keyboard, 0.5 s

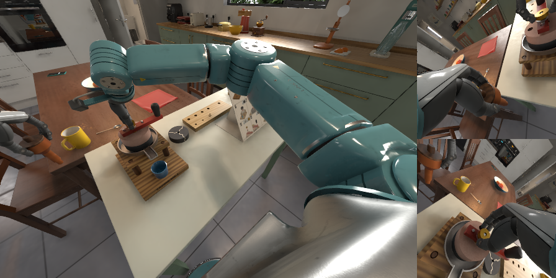R -266 291 361, 0 100 0, -63 0 78, 28, tips 14 26 124, 22 66 125, 5 71 126. L -502 300 277, 0 100 0, 2 0 -100, 46, tips 16 -14 124, 21 -74 125, 5 -75 125. Base. Camera 493, 0 71 70, 100 0 0

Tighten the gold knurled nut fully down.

R> d1 r16 w1 z10 thumb 1 -2 0 index -1 3 0 L> d12 r7 w6 q1 x15
